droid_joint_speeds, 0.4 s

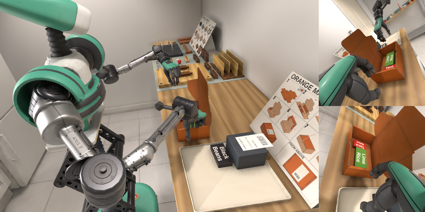R joints 58 56 -65 111 78 -56 -12, 448 -110 990, 1 0 -100, 48 88 0, 68, tips 15 5 124, 24 88 126, 6 88 126, -10 40 66, -22 39 60. L joints 7 44 10 101 100 -81 -62, 433 276 1025, 15 -38 -91, -33 85 -41, 36, tips 15 -21 124, 24 -73 125, 6 -73 125, -10 -40 66, -21 -39 59. Torso joints 349. Base. Camera 321 -757 1549, 1 84 -54, 99 -9 -12

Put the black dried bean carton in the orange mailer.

[-0.06, -0.02, 0.08, -0.39, 0.62, -0.21, -1.19, 0.29, 0.000, 0.000, 0.000, 0.000, 0.000, 0.000, 0.000, 0.000, 0.000, 0.000, 0.000, 0.000, 0.000, 0.000, 0.000, 0.00, 0.00, 0.00, 0.00, 0.00, 0.00, 0.00, 0.61, 0.000, 0.000, 0.000, 0.000, 0.000, 0.000, 0.000, 0.000, 0.000, 0.000, 0.000, 0.000, 0.000, 0.000, 0.000, 0.000, 0.000, 0.000, 0.000]
